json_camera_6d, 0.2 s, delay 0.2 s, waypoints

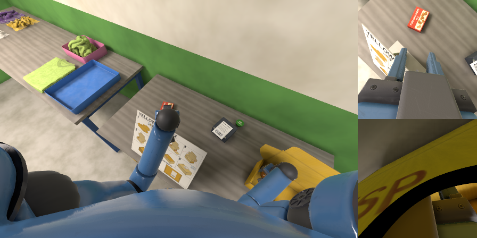R 498 324 817, 15 44 89, 54 72 -44, 67. L -57 -21 679, -10 -10 99, 99 2 10, 42. Base. Camera 1668, 0 -53 -85
{"right": {"position": [0.498, 0.324, 0.817], "rotation": [0.830, -0.541, 0.132, 0.538, 0.716, -0.444], "gripper": 0.067}, "left": {"position": [-0.057, -0.021, 0.679], "rotation": [0.027, -0.995, -0.101, 0.995, 0.016, 0.103], "gripper": 0.042}, "base": [0.000, 0.000, 0.000]}

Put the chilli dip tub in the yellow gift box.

{"right": {"position": [0.482, 0.276, 0.747], "rotation": [0.826, -0.548, 0.135, 0.545, 0.713, -0.442], "gripper": 0.067}, "left": {"position": [-0.057, -0.021, 0.679], "rotation": [0.027, -0.995, -0.101, 0.995, 0.016, 0.103], "gripper": 0.042}, "base": [-0.001, 0.000, 0.000]}
